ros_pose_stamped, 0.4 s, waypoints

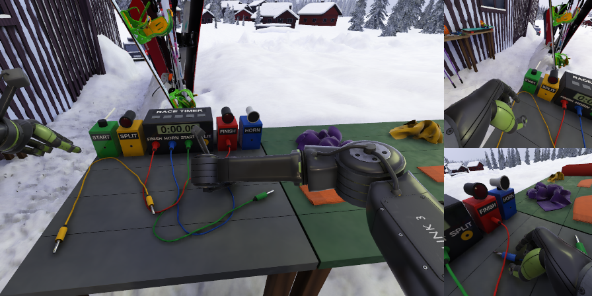R 638 -64 794, 61 24 -75, 35 -94 -1, 19, tips 16 23 124, 16 70 125, 7 43 74, -10 40 66, -21 39 59. L 585 308 948, 45 -47 -76, -72 -69 0, 18, tips 15 -23 124, 15 -70 125, 6 -44 74, -10 -40 66, -22 -39 59. Base. Camera 110 -9 1219, 84 -10 -54, -11 -99 0
right_pose: {position: {x: 0.6377, y: -0.0636, z: 0.7936}, orientation: {x: -0.922, y: -0.162, z: -0.345, w: 0.068}}
right_gripper: {position: 0.0187}
right_thumb: {thumb_x: 0.0155, thumb_y: 0.0231, thumb_z: 0.1244}
right_index: {index_x: 0.0156, index_y: 0.0703, index_z: 0.1252}
right_middle: {middle_x: 0.0067, middle_y: 0.0434, middle_z: 0.0744}
right_ring: {ring_x: -0.0097, ring_y: 0.0403, ring_z: 0.0661}
right_little: {little_x: -0.0213, little_y: 0.0391, little_z: 0.0595}
left_pose: {position: {x: 0.5855, y: 0.3079, z: 0.9484}, orientation: {x: 0.862, y: -0.370, z: 0.319, w: 0.137}}
left_gripper: {position: 0.0185}
left_thumb: {thumb_x: 0.0151, thumb_y: -0.0234, thumb_z: 0.1241}
left_index: {index_x: 0.0151, index_y: -0.0701, index_z: 0.1254}
left_middle: {middle_x: 0.0060, middle_y: -0.0437, middle_z: 0.0738}
left_ring: {ring_x: -0.0099, ring_y: -0.0404, ring_z: 0.0659}
left_little: {little_x: -0.0216, little_y: -0.0393, little_z: 0.0594}
base: {forward: 0.0000, left: 0.0000, turn_left: 0.000}

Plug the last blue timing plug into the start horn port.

right_pose: {position: {x: 0.6377, y: -0.0631, z: 0.7881}, orientation: {x: -0.923, y: -0.162, z: -0.341, w: 0.069}}
right_gripper: {position: 0.0000}
right_thumb: {thumb_x: 0.0169, thumb_y: 0.0412, thumb_z: 0.1203}
right_index: {index_x: 0.0177, index_y: 0.0539, index_z: 0.1211}
right_middle: {middle_x: 0.0067, middle_y: 0.0434, middle_z: 0.0714}
right_ring: {ring_x: -0.0097, ring_y: 0.0404, ring_z: 0.0631}
right_little: {little_x: -0.0203, little_y: 0.0391, little_z: 0.0563}
left_pose: {position: {x: 0.5864, y: 0.3079, z: 0.9477}, orientation: {x: 0.862, y: -0.370, z: 0.319, w: 0.138}}
left_gripper: {position: 0.0187}
left_thumb: {thumb_x: 0.0152, thumb_y: -0.0236, thumb_z: 0.1239}
left_index: {index_x: 0.0149, index_y: -0.0696, index_z: 0.1254}
left_middle: {middle_x: 0.0057, middle_y: -0.0439, middle_z: 0.0738}
left_ring: {ring_x: -0.0099, ring_y: -0.0404, ring_z: 0.0661}
left_little: {little_x: -0.0212, little_y: -0.0388, little_z: 0.0591}
base: {forward: -0.0002, left: 0.0000, turn_left: 0.000}
